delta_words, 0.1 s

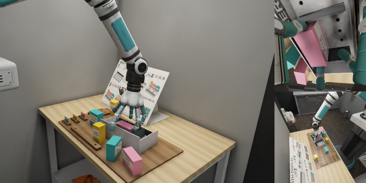R -20 429 836, -11 99 -13, 92 5 -40, 81, tips 0 -50 146, 96 -31 142, 26 35 146, -30 42 147, -89 -29 145. Base. Camera 518, 1 32 95, 100 -4 0

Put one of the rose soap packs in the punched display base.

R right 0 close 15t500504499i500500500m500500500r502496499l500500500 B500500500
